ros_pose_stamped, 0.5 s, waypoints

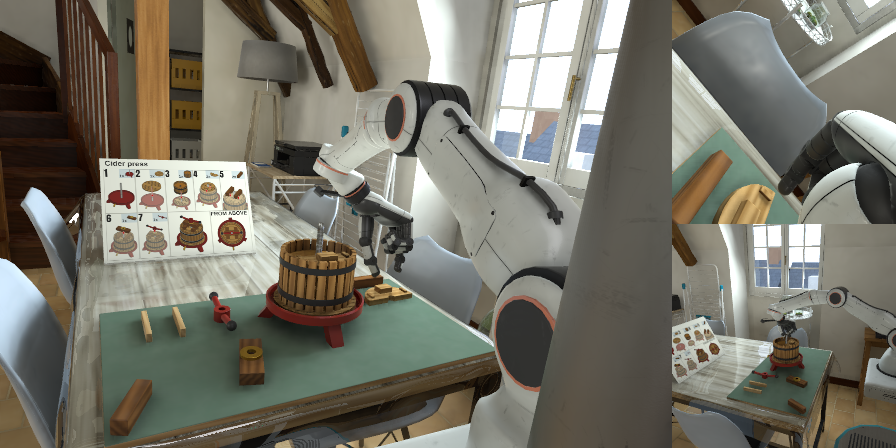R 740 -223 93, -28 -8 -96, 15 -99 4, 28, tips 22 32 177, 22 101 178, 9 61 105, -14 57 93, -30 55 85. Base. Camera -160 338 463, 88 -40 -25, -39 -92 9
pose: {position: {x: 0.7404, y: -0.2225, z: 0.0930}, orientation: {x: 0.986, y: 0.074, z: -0.144, w: 0.029}}
gripper: {position: 0.0282}
thumb: {thumb_x: 0.0216, thumb_y: 0.0318, thumb_z: 0.1768}
index: {index_x: 0.0216, index_y: 0.1014, index_z: 0.1783}
middle: {middle_x: 0.0088, middle_y: 0.0613, middle_z: 0.1048}
ring: {ring_x: -0.0140, ring_y: 0.0573, ring_z: 0.0935}
little: {little_x: -0.0301, little_y: 0.0554, little_z: 0.0846}
base: {forward: 0.0000, left: 0.0000, turn_left: 0.000}

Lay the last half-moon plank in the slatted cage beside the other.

pose: {position: {x: 0.7418, y: -0.2208, z: 0.0491}, orientation: {x: 0.986, y: 0.074, z: -0.149, w: 0.030}}
gripper: {position: 0.0281}
thumb: {thumb_x: 0.0221, thumb_y: 0.0312, thumb_z: 0.1769}
index: {index_x: 0.0214, index_y: 0.1009, index_z: 0.1782}
middle: {middle_x: 0.0087, middle_y: 0.0615, middle_z: 0.1052}
ring: {ring_x: -0.0141, ring_y: 0.0573, ring_z: 0.0934}
little: {little_x: -0.0304, little_y: 0.0556, little_z: 0.0849}
